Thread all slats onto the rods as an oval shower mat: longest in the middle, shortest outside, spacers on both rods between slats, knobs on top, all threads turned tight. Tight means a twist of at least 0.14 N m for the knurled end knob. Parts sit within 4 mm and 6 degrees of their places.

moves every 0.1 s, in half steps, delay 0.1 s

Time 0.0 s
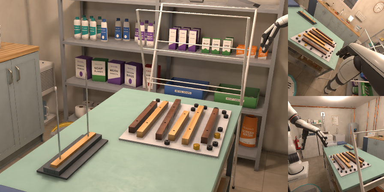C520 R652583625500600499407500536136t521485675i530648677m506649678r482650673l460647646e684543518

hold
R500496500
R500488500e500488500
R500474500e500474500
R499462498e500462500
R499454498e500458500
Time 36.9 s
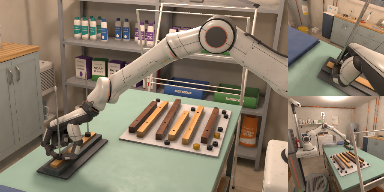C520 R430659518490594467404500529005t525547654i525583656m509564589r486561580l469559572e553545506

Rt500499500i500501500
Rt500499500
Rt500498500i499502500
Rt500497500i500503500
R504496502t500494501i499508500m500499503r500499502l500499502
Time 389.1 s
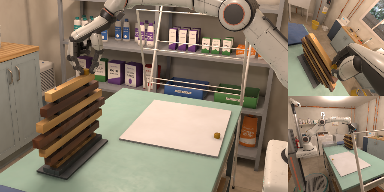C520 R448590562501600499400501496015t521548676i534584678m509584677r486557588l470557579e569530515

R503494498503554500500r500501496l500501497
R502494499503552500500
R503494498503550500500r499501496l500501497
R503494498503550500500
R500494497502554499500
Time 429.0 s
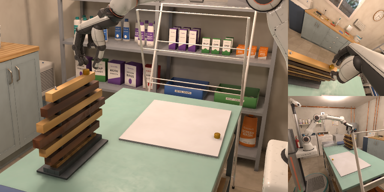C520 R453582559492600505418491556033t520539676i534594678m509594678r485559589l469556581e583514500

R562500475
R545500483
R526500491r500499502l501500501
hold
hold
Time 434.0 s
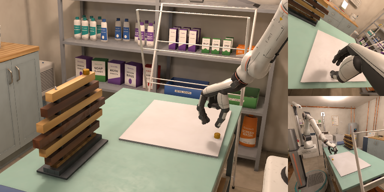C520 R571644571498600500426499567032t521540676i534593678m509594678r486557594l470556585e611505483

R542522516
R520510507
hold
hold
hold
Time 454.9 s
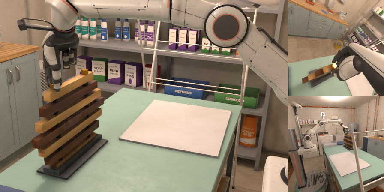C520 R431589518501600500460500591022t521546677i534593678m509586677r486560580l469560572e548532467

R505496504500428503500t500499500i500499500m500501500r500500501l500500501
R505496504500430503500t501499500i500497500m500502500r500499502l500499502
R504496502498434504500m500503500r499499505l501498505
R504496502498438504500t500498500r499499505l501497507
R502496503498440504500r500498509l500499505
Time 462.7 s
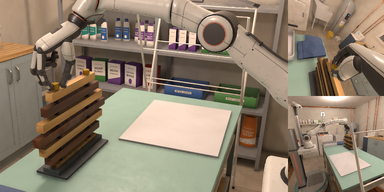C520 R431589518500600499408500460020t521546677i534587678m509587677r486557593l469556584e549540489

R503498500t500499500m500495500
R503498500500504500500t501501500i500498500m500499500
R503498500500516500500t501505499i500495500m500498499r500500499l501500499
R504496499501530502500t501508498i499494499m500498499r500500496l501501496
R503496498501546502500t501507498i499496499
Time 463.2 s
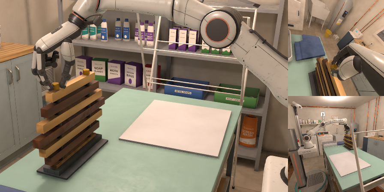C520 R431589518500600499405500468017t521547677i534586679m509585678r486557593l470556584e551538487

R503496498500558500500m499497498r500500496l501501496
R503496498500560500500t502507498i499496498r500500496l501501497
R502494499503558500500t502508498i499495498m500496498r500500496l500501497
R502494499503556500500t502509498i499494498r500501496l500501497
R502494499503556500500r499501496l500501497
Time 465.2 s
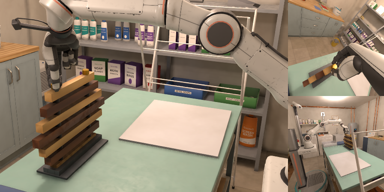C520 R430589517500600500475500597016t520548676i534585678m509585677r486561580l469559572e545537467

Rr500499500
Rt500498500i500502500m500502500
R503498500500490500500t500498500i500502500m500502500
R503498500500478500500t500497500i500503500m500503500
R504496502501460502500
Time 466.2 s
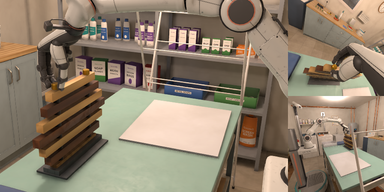C520 R431589517502600501421501562025t521543677i534590678m509590678r486558588l469556578e558524470

R502496503498440504500r500500503
R504498502498442504500r500500503l500501504
R503500500497442502500r500500503
R503500500497442502500
R502500503497442502500
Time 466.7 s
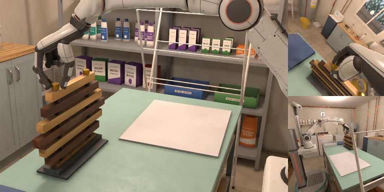C520 R431589517501600501400501509025t521543677i534590678m509590678r486557593l470556584e559524477

R504498502498438501500
R503500500497444500500
R503500500496460501500
R504500499496476501500
R504498499497490500500
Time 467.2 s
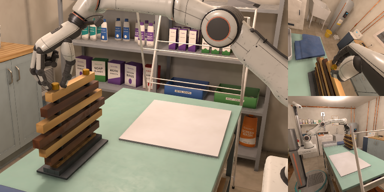C520 R431589518499600501407500462025t521543677i534590678m509590678r486558593l470556584e551537487

hold
hold
hold
hold
Rt500505500i500494500m500495500
hold
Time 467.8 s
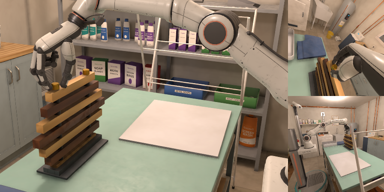C520 R431589518500600500408500460025t521543677i534590678m509590678r486558593l470556584e550540488

Rt500505500i500494500m500495500
R503498500500502500500t500501500i499498499m499500500
Rt501504499i499497499m500499500l500500499
R503498500500504500500t501508497i499495498m500497498r499500496l500500497
R503498500500516500500t501507498l501501496
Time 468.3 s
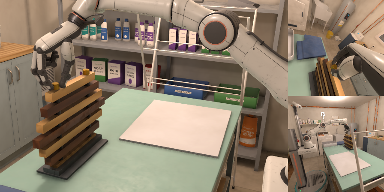C520 R431589518500600500408500461017t521547677i534586678m509586678r486558593l470556584e550540488

R504498499500530500500r500500496l501501496
R504496499500546500500r500501496l501501496
R504496499501558502500t501508498r500501496
R503496500503558500500t501509498i499494499m500497499r500501496l500501497
R503496500503558500500m499496499r500501496l500501497
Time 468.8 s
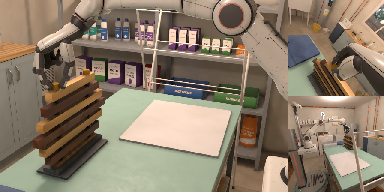C520 R431589518500600499400500499016t521548676i534585678m509585677r486558586l470557578e557528481

R502496499503556500500i498493498r500501496l500501497
R503496500503554500500r500501496l500501497
R503496500503554500500l500501497
R503496500502556499500r499502498
R503496500502562499500
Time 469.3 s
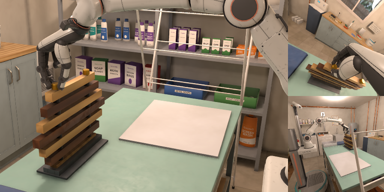C520 R431589517500600499414500550015t521548677i534585679m508584677r486559580l469559573e561522473

R501496502503570498500
R501498502503574498500
R500498500503572498500
R503496500500558497500
R503498500500538497500
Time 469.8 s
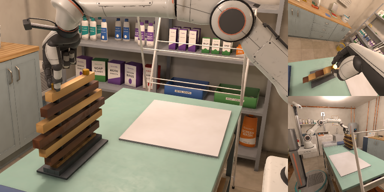C520 R430589517499600500462500593015t521547677i534585678m508584677r485561580l469559572e551529468

R504498499500520497500
hold
hold
hold
hold
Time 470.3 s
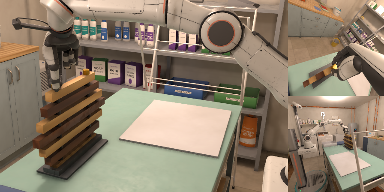C520 R430589517499600500475500597015t521547677i534584678m508584677r485561580l469559572e545536467

hold
R504496502
R505496504
hold
Rt501510497m501498499
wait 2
Rt500505499i499497499m500499500
R504496502500498500500t500501500i500499500m499500500
Rt500499500i500501500m499501500
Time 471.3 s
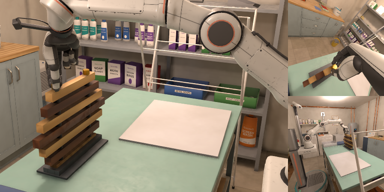C520 R430589517500600500475500597016t521547677i534585678m509584678r485561580l469559572e545536467

R504496502500496500500t500499500i500502500m500502500
R504498502500486500500t500498500i500502500m500503500
R504498502500472500500t500498500i500503500m500503500
R504498502500452500500t500497500i500503500m500503500
R504498502500434503500i500503500r500499502l500499502
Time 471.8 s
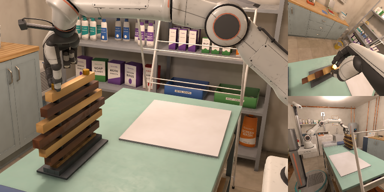C520 R431589518501600500459500591023t520543677i534588679m508588678r485561580l469559572e549532468

R506496501500428503500t501499499r501496505l501496504
R506496501500430503500m500501500r500497509l500499506
R503496500498434504500t501501500r500499506l501499504
R503498500498438504500r500500503l500501505
R503498500498442504500i500500499r500500503
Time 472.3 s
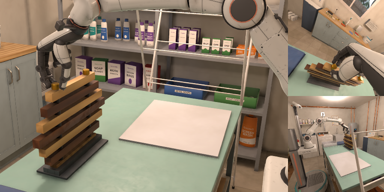C520 R431589518502600501412501547026t521542676i534590679m509590678r486557588l469557578e560522472

R503498500497444502500l500500502
R501498502497444502500r500500503l501500502
R501500502497440502500r500500503
R503500500497438502500r500500503l501499502
R503500500496440501500
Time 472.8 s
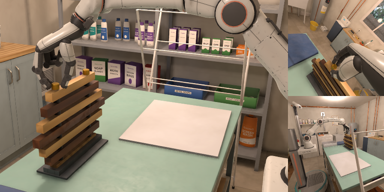C520 R431589518501600502400501493026t521543677i534590678m509590678r486557592l469557583e558527480

R503500500497450500500
R503502500497466500500l500499501
R503500498497482500500
R504498499497494500500
R504498499
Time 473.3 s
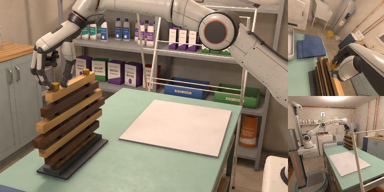C520 R431589518500600501409500460026t521543677i534590678m509590678r486557594l469555584e550539488

Rl501500500
hold
hold
R502498499
hold
R502500499
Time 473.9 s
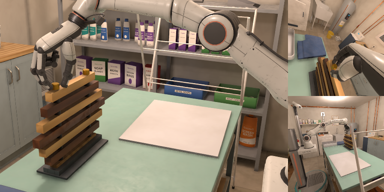C520 R431589518500600500408500460026t521543677i534590678m509590678r486557594l470555585e550540488

hold
hold
hold
Rt500505500i500497500m500496500
Ri500496500
R503498498t500505500i500496500m500496500
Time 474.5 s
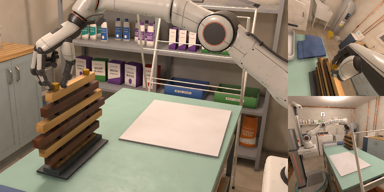C520 R431589518500600500408500460021t522545677i534589678m509588678r486557594l470555585e550540488

R503498498500502500500t500505500i500496500m500495500
Rt500501499i499500500m501500500
R503498500500504500500t500505498i499499499m500499499r500500499l500500499
R502498499500516500500t501509497i499498499m500497498r500500496l500500496
R503496498500530500500t501510497i499496499m500496498l501501496
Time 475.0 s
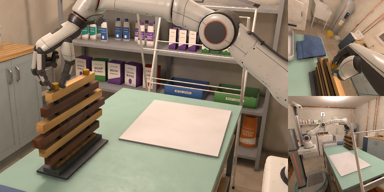C520 R431590518501600500407500463017t521548676i533587678m509586678r486557593l470555584e550539488

R503494498501546502500r500500496l501501496
R502494499501558502500m500496498r500500496l501501496
R503494498501560502500t501508498r500500496
R502494499501558502500r500501496l500501497
R502494499503556500500i500496499r500501496l500501497
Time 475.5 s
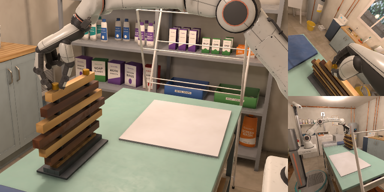C520 R431590518500600499401501510015t521549676i533587678m509586677r486557586l470557577e558526479

R502494499503554500500
R503494500503554500500r499501496l500501497
R502494499503558500500
R500494500503564498500
R500494500503568498500t502508498r500502499l500501499
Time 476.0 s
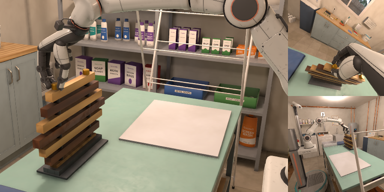C520 R431590517499600498420501561015t521549676i534587678m509586677r486558581l469559573e560522472

R500496500503572498500
R501494502503572498500
R500494500503558498500r499502499
R503496500502538499500
R506496501500518497500
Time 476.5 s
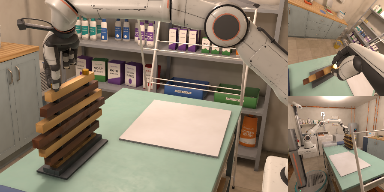C520 R430589517499600500470500595015t522549676i534587678m509585677r486561580l469560572e548532467

R506496501500506497500
hold
hold
hold
hold
R504494505
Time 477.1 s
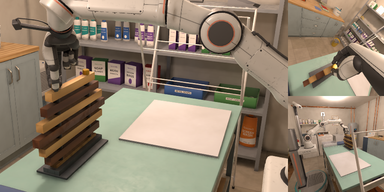C520 R430589517500600500475500597015t522549676i534586678m509585677r485561579l469560572e545536467

hold
hold
R505494504
hold
Rt500508498m499498500
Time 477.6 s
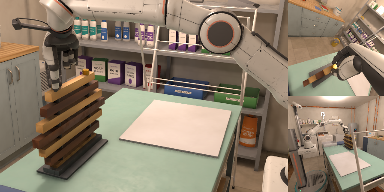C520 R430589517500600500475500597015t522549676i534586678m509585677r485561579l469560572e545536467

Rt500504499i500498500m500499500
Rt501500500i500501500m501500500
R504494502500498500500t500499500m501501500
Rt500499500i500502500m500502500
R504496502500490500500t500499500i500503500m500503500
R504498502500476500500t500499500
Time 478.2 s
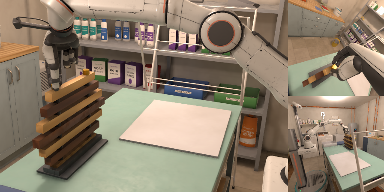C520 R430589518500600500473500596020t522546677i534588678m509587677r485561579l469560572e545536467

R504498502501456502500i500501500
R504498502501438502500t500499499
R506498501500430503500
R504498502498428504500r501500501l500500501
R504496502498432504500t499499500r501498506l500498505
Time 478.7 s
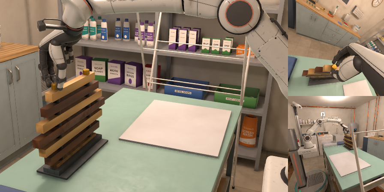C520 R431589518501600501429500570024t522544676i534590678m510589678r485561579l469560572e556525469

R504496502498438504500m499501500r501498504l500498504
R503498500497442502500r500497509l501497507
R503500500497442502500l501500505
R503498500497442502500m500501500r499499506
R503498500497442502500l501500502
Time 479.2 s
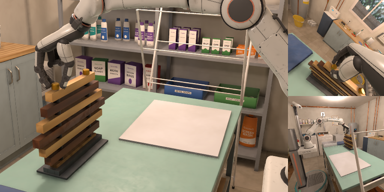C520 R431589518501600501402501519025t522543676i534590678m509590678r486557590l469557581e560523476

R503500500498440501500r500500503l500500502
R503502500498438501500l500499502
R503500500496446501500
R503500500496460501500l501499501
R504500499497476500500l501499501
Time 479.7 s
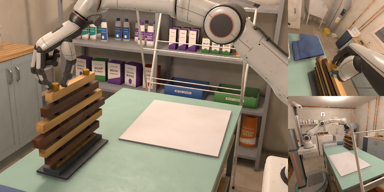C520 R431589518500600501406500466025t522543676i534590678m509590678r486557593l469556583e553534486

hold
hold
hold
hold
hold
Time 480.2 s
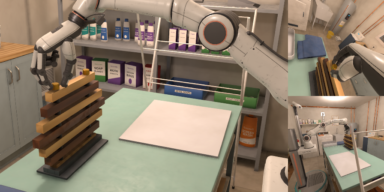C520 R431589518500600500409500459025t522543676i534590678m509590678r486557594l470556584e550540488

R502498499
R500500497
hold
R503500498
hold
hold
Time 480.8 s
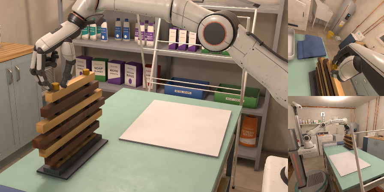C520 R431589518500600500409500459025t522543676i534590678m509590678r486557594l470556584e550540488

Rt500502500i499497500m500498500
Rt500504500i499495500m500496500
R503498500500502500500i500495500m500496500
Rt500503500i500495500m500496500
Rt499500500i500500499m500501500
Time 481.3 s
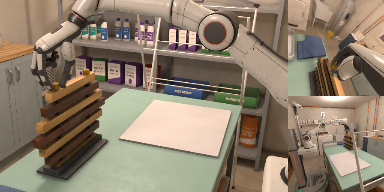C520 R431589518500600500408500460018t522546676i534585678m509587678r486557594l470556584e550540488

R502498499500504500500t500502499i499499499m500499499
R502498499500516500500t500506498i499497499m500497499r500500496l500501497
R503496498498530501500t501509498i499495499m500495499l501501496
R504496499501546502500r500500496
R503496500501558502500m500496498r500500496l501501497
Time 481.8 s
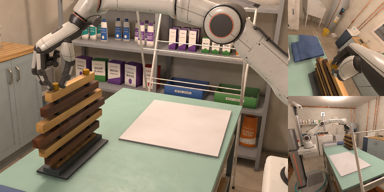C520 R431590518500600499403500476015t521548676i533584678m509586678r486557590l470557581e553534486

R502494499501560502500i499495499r500500496l501501497
R502494499503558500500r500501496l500501497
R502496499503556500500r500501496l500501497
R503496500503554500500
R503494500503556500500r499501496l500501497
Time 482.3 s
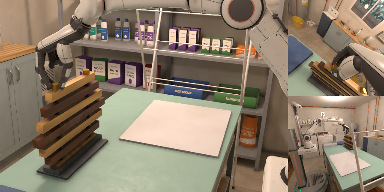C520 R431590517500600499405500531015t521548676i533584678m509586677r486558584l470558576e560523476

R503496500503558500500
R501496502502562499500t501508498r499501497l500501497
R501496502503568498500
R501496502503572498500r500502499
R501496502503572498500
